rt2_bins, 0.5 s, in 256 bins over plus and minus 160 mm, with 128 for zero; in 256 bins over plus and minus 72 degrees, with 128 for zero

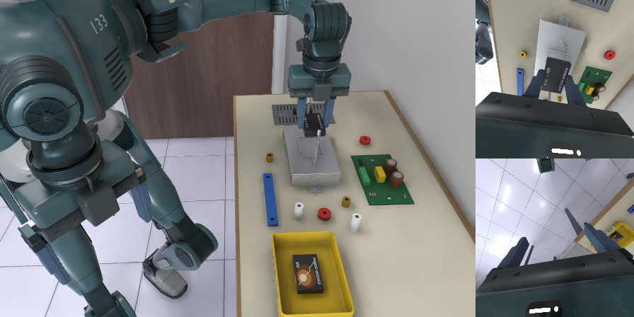R 391 -144 946, 0 0 -100, 0 100 0, 110. L 394 333 868, 0 0 -100, 73 68 0, 41. Base. Camera 710 -232 1325, -52 54 -66, 74 67 -3

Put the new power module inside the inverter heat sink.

0 128 128 128 128 128 128 0 128 128 98 128 128 128 181 128 128 128
